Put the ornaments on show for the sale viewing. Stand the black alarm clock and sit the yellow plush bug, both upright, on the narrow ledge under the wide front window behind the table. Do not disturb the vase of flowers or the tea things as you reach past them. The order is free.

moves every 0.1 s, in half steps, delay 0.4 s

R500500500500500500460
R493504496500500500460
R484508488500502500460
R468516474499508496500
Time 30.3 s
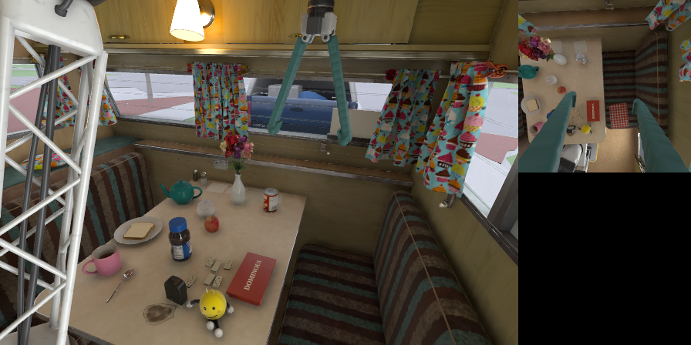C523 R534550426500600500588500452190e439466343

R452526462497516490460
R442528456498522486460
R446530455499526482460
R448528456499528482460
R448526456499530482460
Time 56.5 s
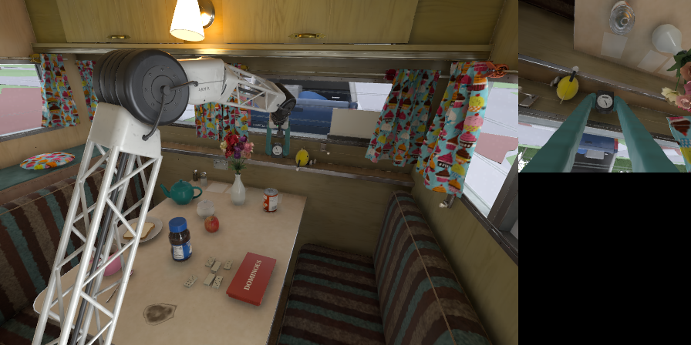C523 R526602548508569571401500511057e443511370

R501512504500502500520
R500506500
R500504500
hold
hold
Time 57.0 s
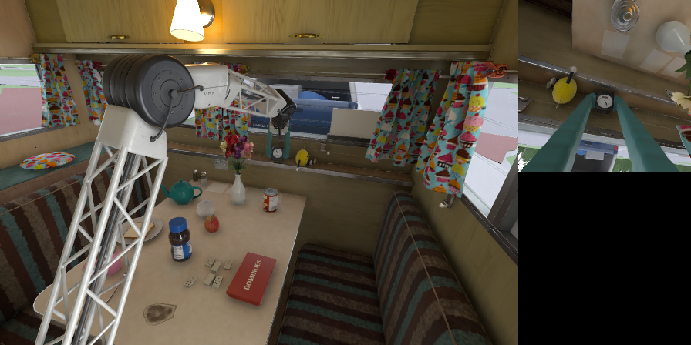C523 R527607551508569571401500511057e445512372

hold
hold
hold
hold
R500494494
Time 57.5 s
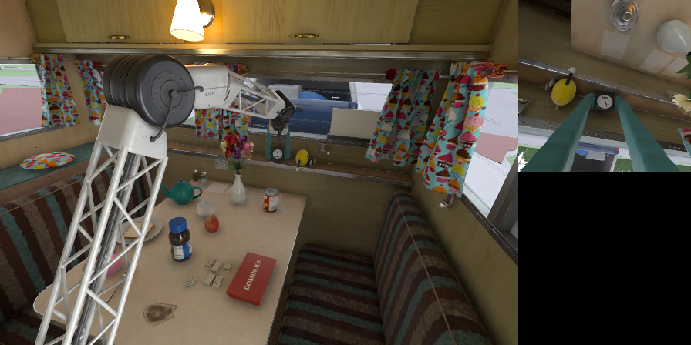C523 R527608551509569571401500512074e445512372

R499488488
R495476476
R495470466
R494456456
R494450448
R492446434
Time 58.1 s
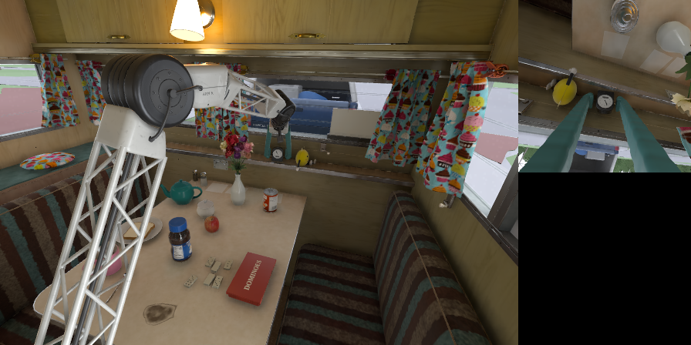C523 R527606549509569571401500512077e444511370

R489446418
R489458410
R488474412
R492490434
R494496458
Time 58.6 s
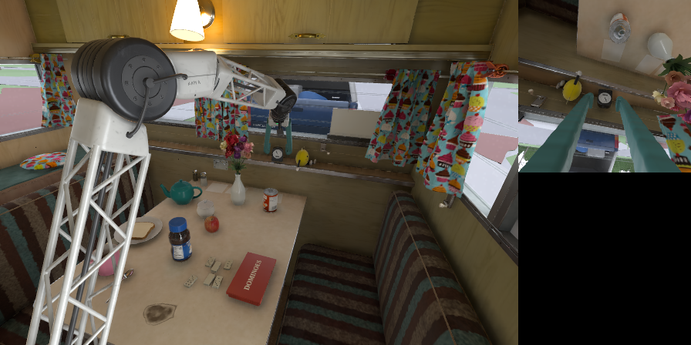C523 R525595537509569572401500512077e439506360

R498502480
hold
hold
hold
hold
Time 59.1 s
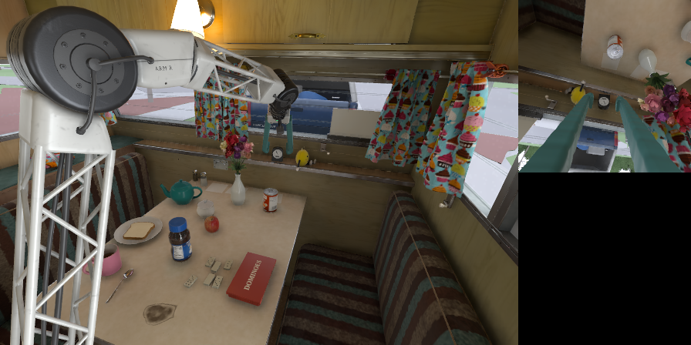C523 R523589517509569572401500512077e430500344

hold
hold
hold
hold
hold
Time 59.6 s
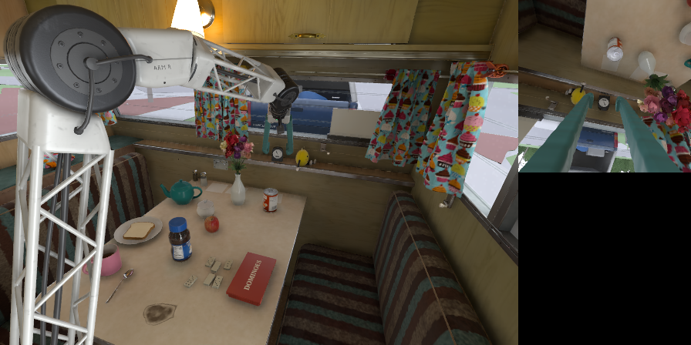C523 R523589517509569571401500512077e430500344

hold
hold
hold
hold
hold
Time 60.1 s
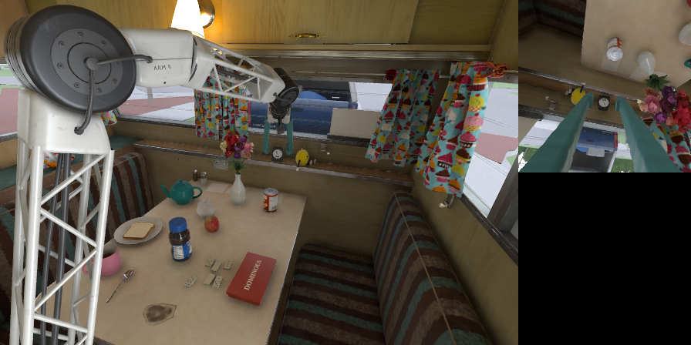C523 R523589517509569571401500512077e430500344

hold
hold
hold
hold
hold
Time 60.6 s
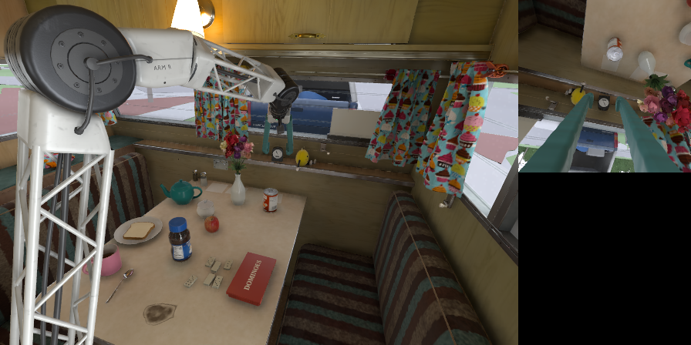C523 R523589517509569571401500512077e430500344

done
